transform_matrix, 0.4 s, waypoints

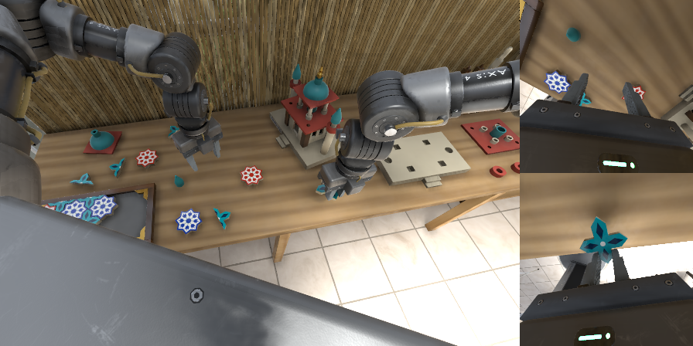R 440 -80 110, 0 0 -100, 56 -83 0, 21. L 441 280 111, -1 0 -100, 83 -56 -1, 63. Base. Head 17 57. Camera 117 21 645, 51 16 -84, 30 -96 0
right matrix: 0.827 0.563 -0.004 0.440 0.563 -0.827 0.000 -0.080 -0.004 -0.002 -1.000 0.110; gripper: 0.021
left matrix: 0.560 0.828 -0.005 0.441 0.828 -0.560 0.003 0.280 -0.001 -0.006 -1.000 0.111; gripper: 0.063
base: 0.000 0.000 0.000
head: 0.300 1.002

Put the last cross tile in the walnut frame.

right matrix: 0.827 0.562 -0.004 0.441 0.562 -0.827 0.000 -0.080 -0.003 -0.002 -1.000 0.111; gripper: 0.012
left matrix: 0.560 0.829 -0.005 0.441 0.829 -0.560 0.003 0.280 -0.001 -0.006 -1.000 0.111
base: 0.000 0.000 0.047
head: 0.300 1.000
